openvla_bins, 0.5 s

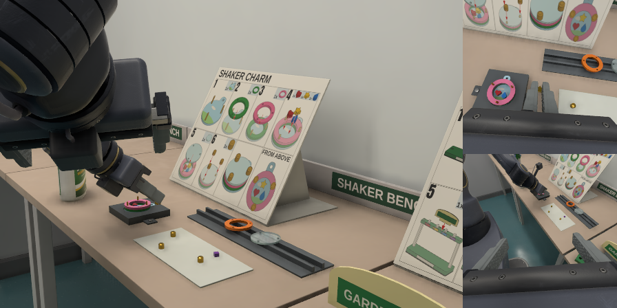R -127 -7 479, -11 30 95, 98 -11 15, 110. L -146 79 1003, 56 53 63, 65 18 -73, 6. Camera 370, 1 -97 -23

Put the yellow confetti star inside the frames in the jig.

128 128 128 128 128 128 255 96 122 169 129 138 131 16
